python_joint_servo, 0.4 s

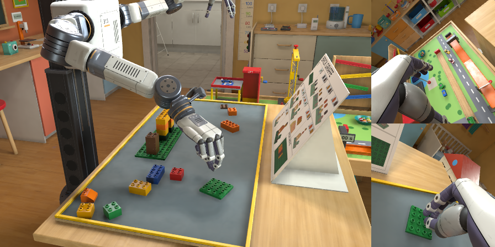R joints 96 63 -119 67 -127 32 -114, 681 -596 71, 22 -13 -97, 84 -49 25, 0, tips 15 37 124, 24 50 125, 6 51 126, -10 40 66, -21 39 60. L joints 101 62 -68 107 78 -92 42, 538 301 337, 0 0 -100, -100 0 0, 96, tips 15 12 123, 21 -106 124, 4 -106 125, -13 -107 122, -28 -104 102. Torso joints 614. Camera 807 -1339 517, -24 88 -40, 97 25 -1
right.servo_j([1.674, 1.092, -2.080, 1.162, -2.223, 0.562, -1.994])
right.gripper.move(0.000)
right.move_thumb(0.015, 0.037, 0.124)
right.move_index(0.024, 0.050, 0.125)
right.move_middle(0.006, 0.051, 0.126)
right.move_ring(-0.010, 0.040, 0.066)
right.move_little(-0.021, 0.039, 0.060)
left.servo_j([1.761, 1.089, -1.184, 1.874, 1.367, -1.611, 0.741])
left.gripper.move(0.096)
left.move_thumb(0.015, 0.012, 0.123)
left.move_index(0.021, -0.106, 0.124)
left.move_middle(0.004, -0.106, 0.125)
left.move_ring(-0.013, -0.107, 0.122)
left.move_little(-0.028, -0.104, 0.102)
torso.move(0.614)

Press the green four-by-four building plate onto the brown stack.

right.servo_j([1.604, 1.019, -2.074, 1.001, -2.187, 0.486, -2.000])
right.move_thumb(0.016, 0.049, 0.121)
right.move_index(0.022, 0.046, 0.123)
right.move_middle(0.005, 0.046, 0.123)
right.move_ring(-0.010, 0.040, 0.065)
right.move_little(-0.021, 0.039, 0.059)
left.servo_j([1.760, 1.089, -1.184, 1.873, 1.368, -1.610, 0.740])
